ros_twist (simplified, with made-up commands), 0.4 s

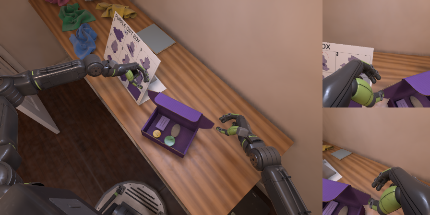R 570 -183 982, 2 64 -77, 100 -2 1, 26, tips 15 26 124, 23 67 125, 6 67 125, -10 40 66, -22 39 60. L 574 193 985, -1 -64 -77, -100 1 0, 25, tips 15 -27 124, 24 -67 125, 6 -67 125, -10 -40 66, -21 -39 60. Base. Camera 213 -116 1666, 39 23 -89, 51 -86 0

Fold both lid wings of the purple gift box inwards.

right_twist: {linear: {x: 0.012, y: 0.062, z: -0.069}, angular: {x: 0.00, y: 0.01, z: 0.04}}
right_gripper: {position: 0.018}
right_thumb: {thumb_x: 0.000, thumb_y: 0.008, thumb_z: 0.001}
right_index: {index_x: 0.000, index_y: -0.008, index_z: 0.000}
right_middle: {middle_x: 0.000, middle_y: -0.008, middle_z: -0.003}
right_ring: {ring_x: 0.001, ring_y: 0.001, ring_z: 0.002}
right_little: {little_x: 0.002, little_y: 0.001, little_z: -0.002}
left_twist: {linear: {x: -0.002, y: -0.060, z: -0.071}, angular: {x: 0.00, y: 0.01, z: 0.06}}
left_gripper: {position: 0.019}
left_thumb: {thumb_x: 0.000, thumb_y: 0.001, thumb_z: -0.001}
left_index: {index_x: 0.000, index_y: -0.004, index_z: 0.000}
left_middle: {middle_x: 0.000, middle_y: -0.003, middle_z: 0.000}
left_ring: {ring_x: -0.002, ring_y: 0.000, ring_z: -0.001}
left_little: {little_x: 0.000, little_y: 0.003, little_z: -0.001}
cmd_vel: {linear: {x: 0.000, y: 0.000}, angular: {z: 0.000}}
